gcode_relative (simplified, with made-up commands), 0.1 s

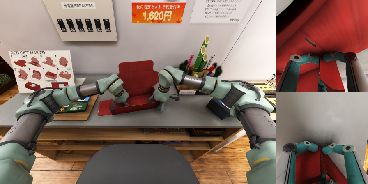R 505 -125 8, -1 8 -100, -64 76 7, 14, tips 0 -20 132, 8 5 128, -13 9 130. L 550 93 2, 34 -9 -94, -4 99 -11, 8, tips 0 12 130, 3 -10 131, -12 -6 133. Base. Head 0 42. Camera 107 0 498, 74 0 -67, 0 -100 0

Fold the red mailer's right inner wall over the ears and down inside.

T1 G91 G1 X0.6 Y0.2 Z0.5 A-0.5 B-0.2 C0.3 S0.4
T1 M100 (thumb) 0.0 -5.4 3.0
T1 M100 (index) 4.0 3.5 4.0
T1 M100 (middle) -6.5 5.0 5.0
T2 G91 G1 X0.0 Y0.0 Z0.0 A0.0 B0.0 C0.0 S24.1
T2 M100 (thumb) 0.0 1.1 0.4
